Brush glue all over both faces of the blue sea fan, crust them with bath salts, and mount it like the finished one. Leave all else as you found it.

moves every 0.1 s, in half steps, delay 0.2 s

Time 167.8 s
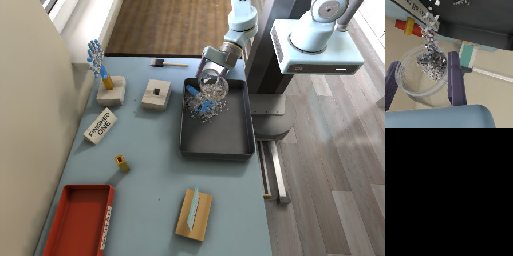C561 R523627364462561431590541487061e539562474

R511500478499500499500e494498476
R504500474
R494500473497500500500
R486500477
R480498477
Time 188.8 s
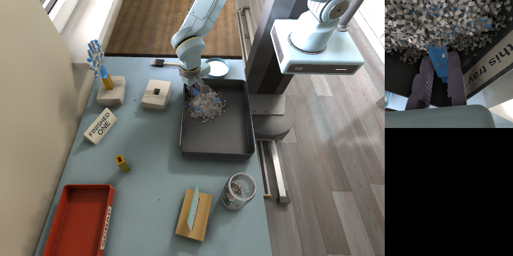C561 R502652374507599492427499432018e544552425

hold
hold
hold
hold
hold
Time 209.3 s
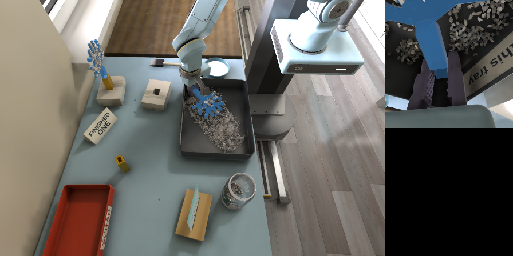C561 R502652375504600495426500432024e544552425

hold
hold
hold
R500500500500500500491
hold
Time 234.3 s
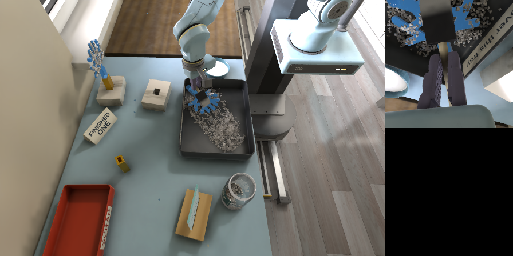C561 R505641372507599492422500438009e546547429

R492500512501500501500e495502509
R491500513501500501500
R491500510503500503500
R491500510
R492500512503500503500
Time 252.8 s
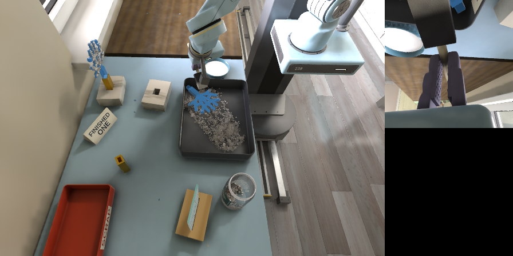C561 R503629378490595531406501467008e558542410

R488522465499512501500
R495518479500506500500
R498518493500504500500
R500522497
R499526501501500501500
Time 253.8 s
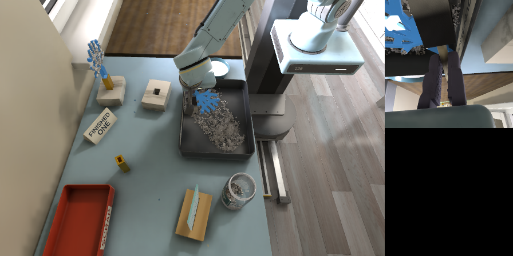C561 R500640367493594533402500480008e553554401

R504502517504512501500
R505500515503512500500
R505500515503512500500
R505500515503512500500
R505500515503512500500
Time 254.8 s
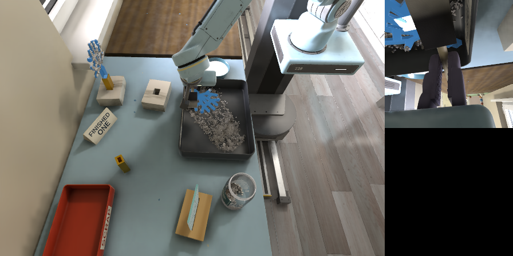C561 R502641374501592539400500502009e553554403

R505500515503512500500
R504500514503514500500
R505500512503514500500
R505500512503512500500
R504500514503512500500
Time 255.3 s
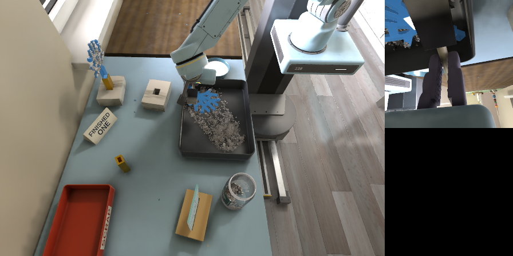C561 R503641378506591541401500514009e552553403

R505500512503512500500
R505500512503512500500
R505500512503512500500
hold
hold
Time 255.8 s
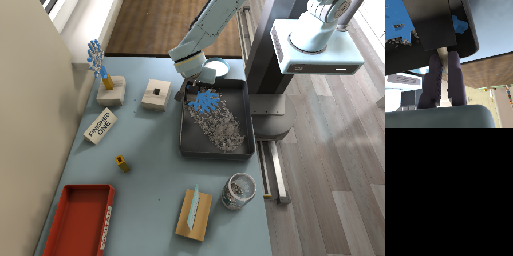C561 R504641381510590542403500524009e552553404

R499494499
R499488499
R498486496
R498488496
R500492497
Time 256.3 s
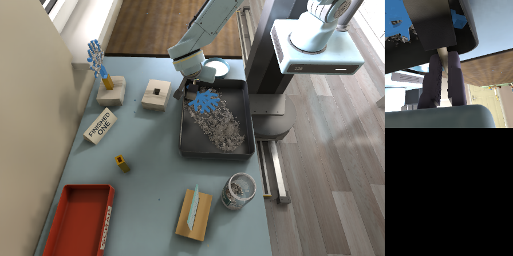C561 R504640382512590542404500527008e553552404

hold
hold
hold
R500502497496490499500
R500500494494476498500
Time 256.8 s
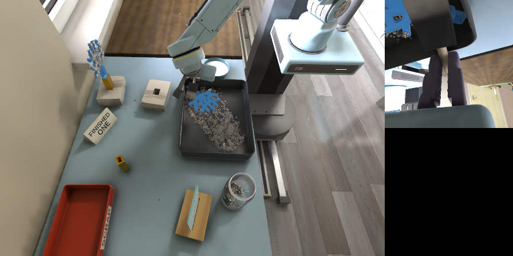C561 R504638381511590542404500527008e553552404

R500498492490462496500e504482517
R501500487487452497500
R501500487486448498500
R502500483484446497500
R501498484484446497500e500480530
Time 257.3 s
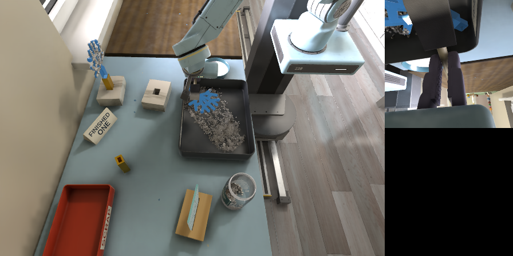C561 R504638379503593538400503501008e554548407

R501498487487446497500e498482533
R502498486487446497500
R502500483483448495500
R502506486477460490500
R502512491471474482500
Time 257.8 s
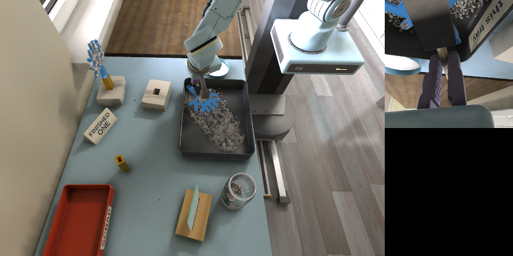C561 R505638375489597521416502446008e554542416

R503518497466486472500
R501518499464496468500
R501510499464500468500
R501504499464502468500
R501502499464502468500e457556572
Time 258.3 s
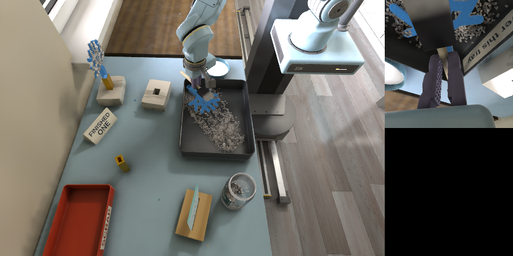C561 R505641373506600494427500432008e546547429

R501502499464500468500
R501500499464500468500
R500500500465500467500
R500502500465500467500
R500500500467502468500
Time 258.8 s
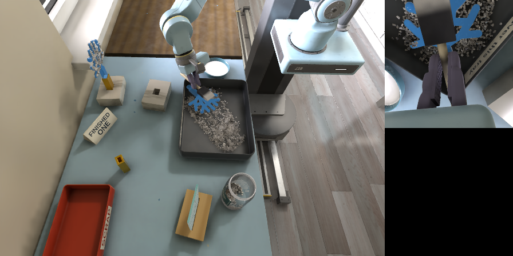C561 R506641372533587463427499432009e536561447

R501500501473502473500
R501500501481500483500
R501500499496500496500
R501496499510500506500e505482491
R501488499524500518500
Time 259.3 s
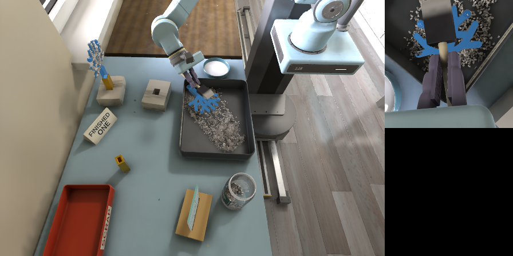C561 R505640373552564443427499432009e530576457

R500482500531500528500
R501476501534500531500
R499478501536500529500
R499484501528500522500
R500488500518500516500
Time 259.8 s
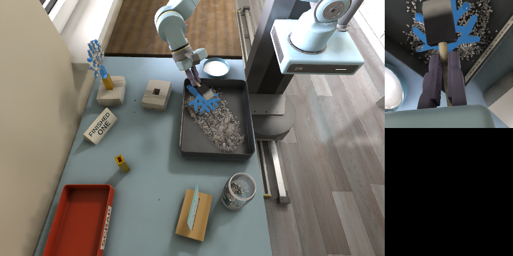C561 R506636373536585461427500432008e538557447

R499494501509500508500
R500498500503500503500
hold
hold
R500500500
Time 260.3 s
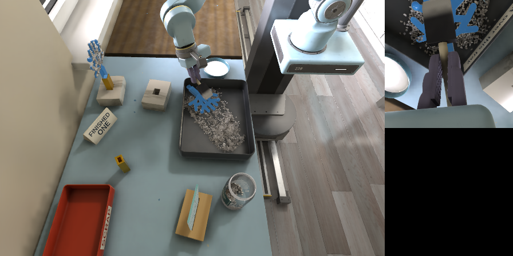C561 R505634373526592471426500432008e541552443

hold
R504502501501492501500
R512506505503478505500e500500500
R522510511506460511500e501496496
R531516517509444516500e506490490
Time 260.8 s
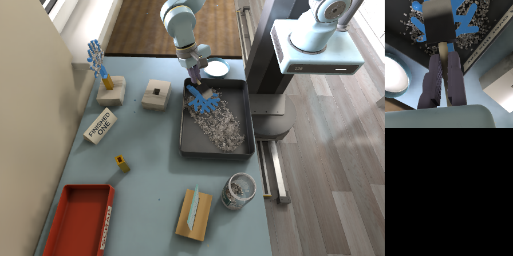C561 R506634373527593473430500429008e541552443

R533518514511440518500
R526520513511450515500
R516518509508468512500
R507516504505486507500
R499510501502492504500
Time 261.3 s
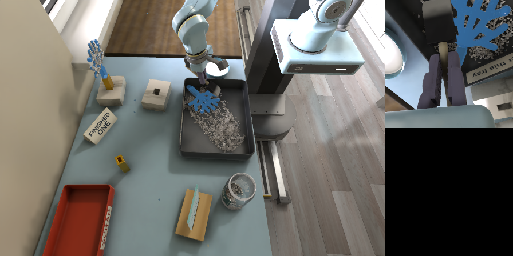C561 R513639377521597493469500405008e543549439

R490506499502492504500
R487502497500490503500
R487502497500488503500
R484500497500488503500
R484500497502488504500
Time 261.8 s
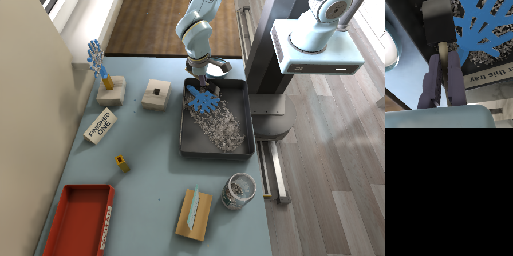C561 R512640377518598496478500402009e543550437

R486500498500488503500
R486500498500488503500
R486502498500488503500
R487502497500488503500
R487502497500488503500
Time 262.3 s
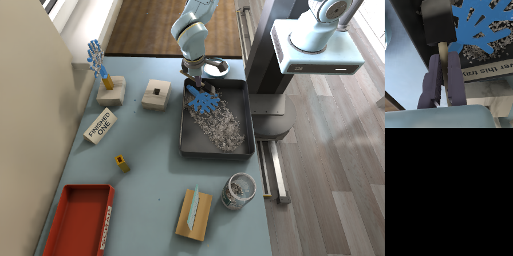C561 R508640376516599498491500400009e541552435

R487500497502488504500e494510498
R486500498502488504500e496510499
R486500498499488504500
R487500497497488503500
R487500497500488503500
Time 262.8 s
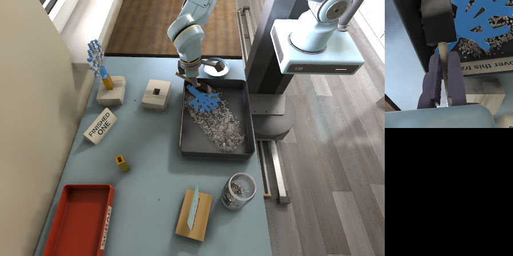C561 R505641375514599501501501400009e540554434

R487502497500488503500
R487502497500488503500
R486502498500488503500
R489500498499488504500
R491500498499490504500
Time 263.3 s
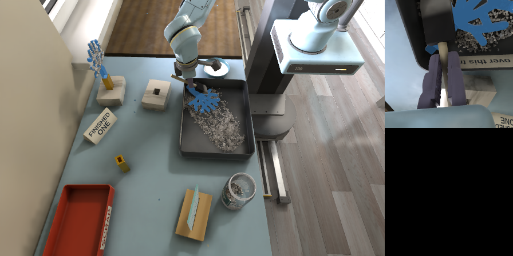C561 R501641374512599502514500401009e540557432

hold
R499496499
R497488497500500497500
R497476497501500496500
R497464497502502494500
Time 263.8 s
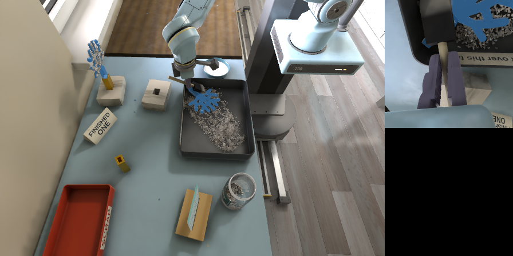C561 R499640374510599502519500402008e540557432

R500452503501504496500
R504448514501508496500
R510452528500516497500e514466529
R518464543500524500500e520458547
R526476558500536503500e527450556
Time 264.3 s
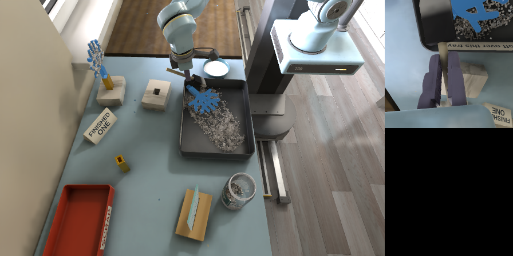C561 R499630375514599503516500401008e542553432

R531486568500546503500e533448562
R533496575500552503500e536450562
R533502577500556503500
R534508579500554500500
R533516572500548500500
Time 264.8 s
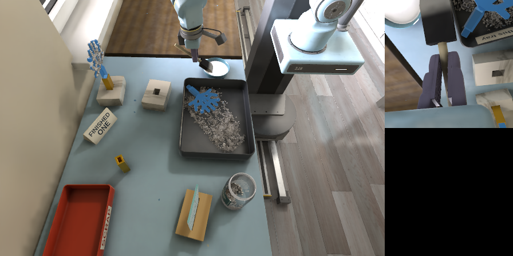C561 R507624393511599497475500403008e552537450

R528530562501536501500
R526540550503524503500
R519546536501514501500e500504518
R514546523e488514513
R508542515e485516505
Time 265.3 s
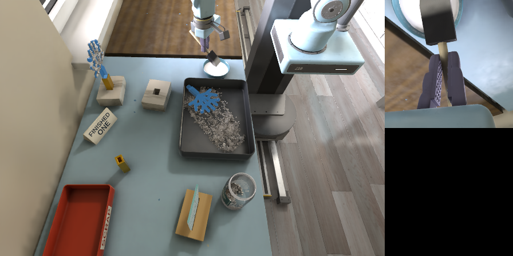C561 R514632410508600494443500418008e557532458

R505536507501500501500e486514498
R501526501
R500518500
R500512500
hold
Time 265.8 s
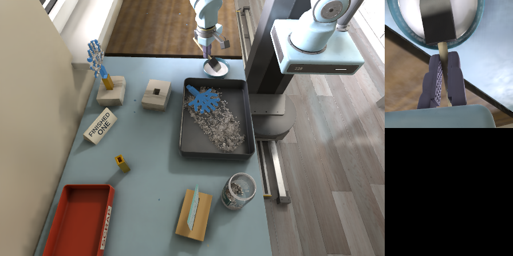C561 R516641412507600495442500419008e554536458

R500502500
hold
hold
hold
R499494499
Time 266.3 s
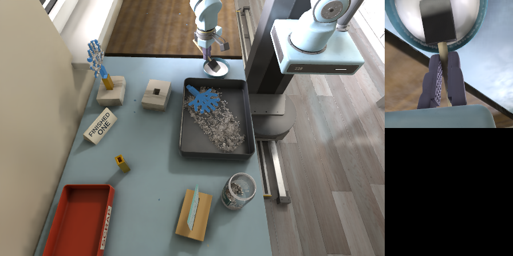C561 R516643413507600495442500419008e553536458

R499486499499500499500
R500476497
R500466494499500499500
R499456483499502499500
R497450465499504499500
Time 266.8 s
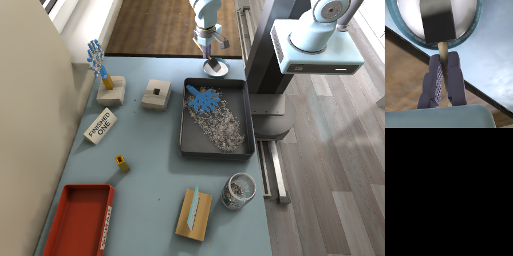C561 R516639412508600494442500419008e556534458

R497452441499504499500e507492471
R497462419501506499500e496500459
R496478403500508500500
R495494391500508500500
R495508394500508500500
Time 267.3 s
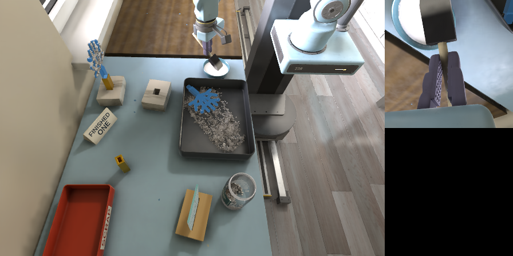C561 R515628400509599493439500421008e557532452

R495518397500508500500e475534432
R496524414499506501500e477536442
R496528432499506501500e482532451
R499524456e487524467
R500522476500502500500
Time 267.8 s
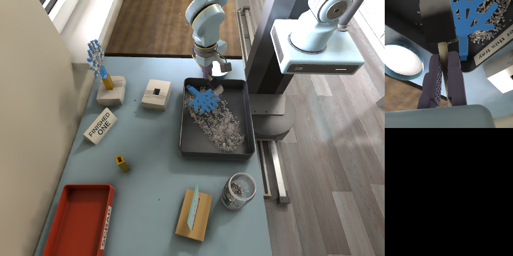C561 R514631371508599493433500426008e551541431

R500520492
R500522497
R500524500501500501500
R500526500503500503500
R500520500
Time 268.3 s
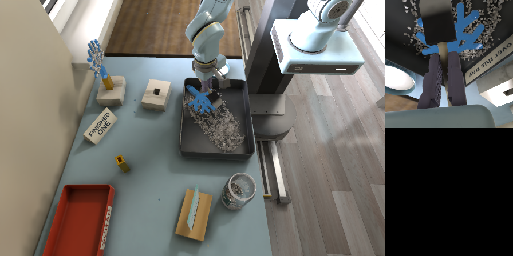C561 R514637366508599493432500427008e549545427

R499512501501500501500
R495504506501500501500
R492500509503500503500
R489500512
R491500510501500501500
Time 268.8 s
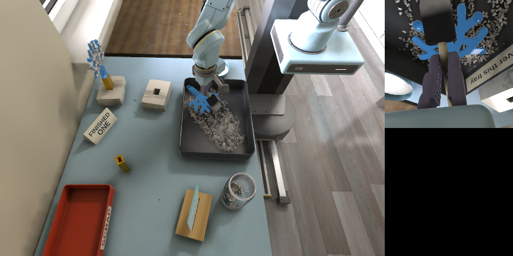C561 R514641366506600494432500427009e548546426

R488502511501500501500
R489500509503500503500
R489500509503500503500
R491500510502500504500
R489502512
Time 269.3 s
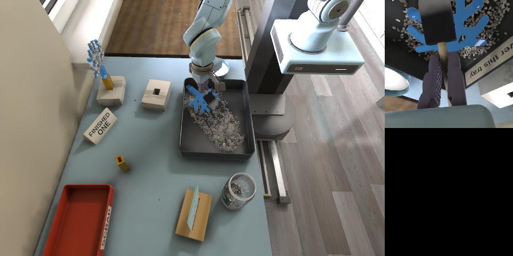C561 R511641369505600496432500427009e548546427

R489500512503500503500
R489500509
R489500509
R488502511501500501500
R488500511503500503500
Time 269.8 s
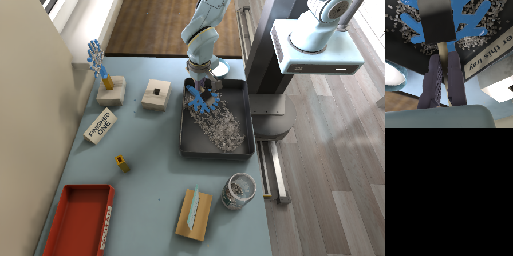C561 R508641372502600498432500427009e548545427

R489500509503500503500e498502506
R489500509
R491500510501500501500
R491500510503500503500
R489500509
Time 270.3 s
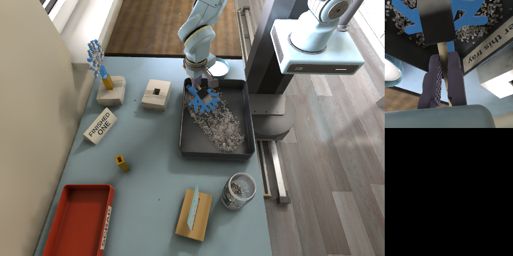C561 R505641375501600499432500427009e547546429

R489500509503500503500
R491500510
R491500510502500504500
R488502511
R488502511501500501500
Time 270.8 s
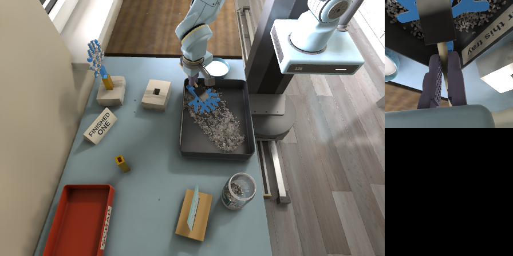C561 R503641377499600501432500427009e547546429

R489500509501500501500
R491500510503500503500
hold
R497500500
R499494499
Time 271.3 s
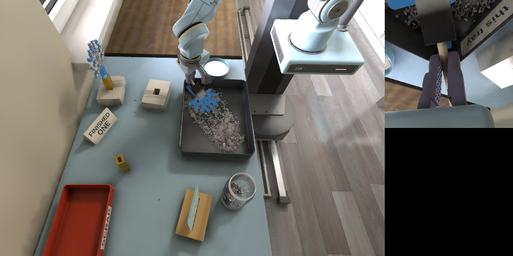C561 R499641380497600503432500427009e547546429

R503488497
R504486498
R503488497
R501492499
hold
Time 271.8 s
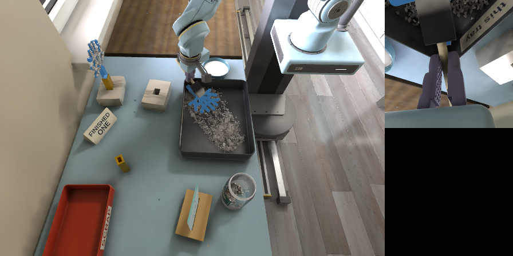C561 R500639379497600503432500427008e548545429

hold
hold
R516500491500488500500
R534502482500478500500
R541506478501474501500e508490497
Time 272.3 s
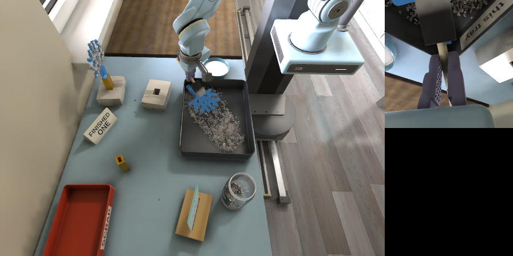C561 R500638379497600503432500426008e549544429

R539512481501474501500
R523514489501484501500
R507512495500494503500
R496508502500498503500
R490502505501496501500
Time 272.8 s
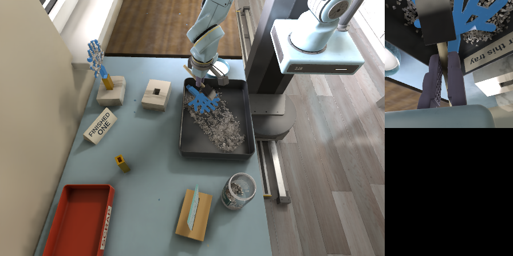C561 R509640375495600503448500415008e550542427

R486502506503496503500
R486502506503496503500
R486500506502496504500
R486500506502496504500
R486500506500496503500
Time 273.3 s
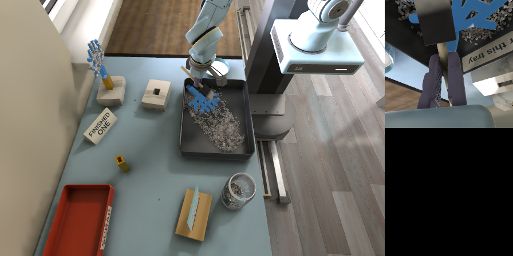C561 R506641376493600504451500413009e549543427

R486500504501496501500
R488500505503496503500
R488500505502494504500
R486500506
R486500506500496503500
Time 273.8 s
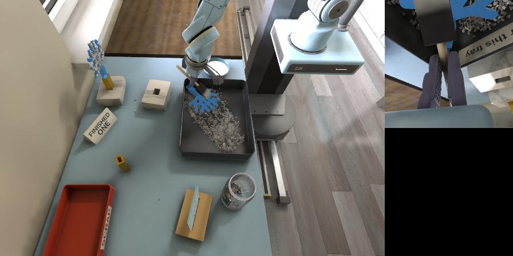C561 R502641377490599506455500411009e549544427

R488500505501496501500
R489500503501496501500
R493500502
hold
R499492499
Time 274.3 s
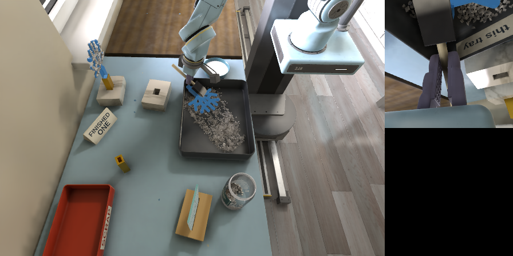C561 R499641379488599506458500409009e548545428

R499482499499500499500
R499470499498500496500
R497458500497500495500e504490517
R500450508498502496500e510482522
R508450521500506497500
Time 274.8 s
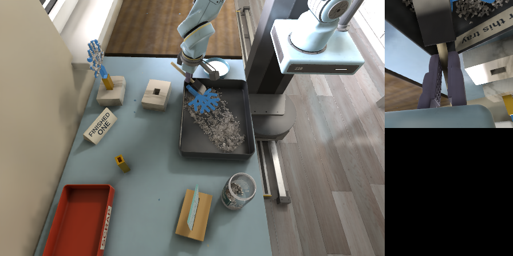C561 R499636378490599505459500409008e549543430

R521458540500512500500
R532470558501516501500
R540482578501522501500
R548496588501526501500
R548512588503526503500e539462540
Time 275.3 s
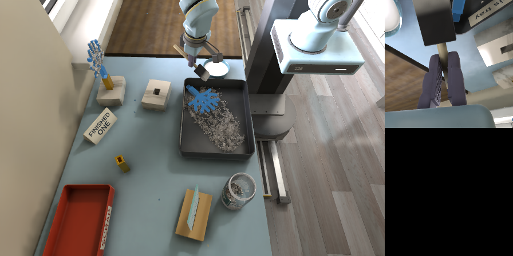C561 R504625389491599506449500414008e558532438

R544526582503524503500e528474535
R535538566501516501500
R527544548501510501500
R517548532
R511546518
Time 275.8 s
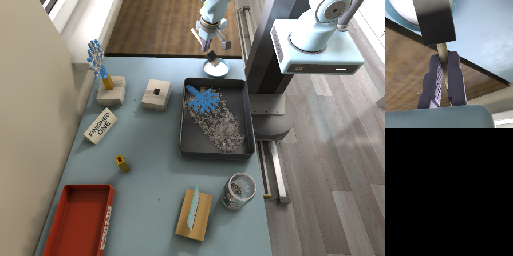C561 R515631410490599509433500426008e564526446

R505538507501500501500
R503528503
R500520500
R499514501
R500508500
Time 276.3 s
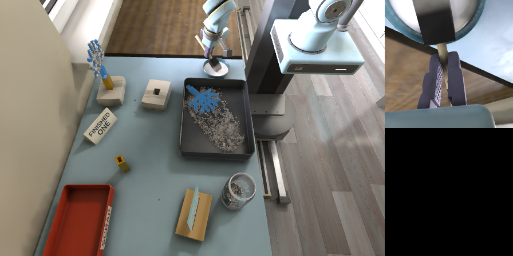C561 R517641414489599510432500427008e561529443

hold
hold
hold
hold
R499496499
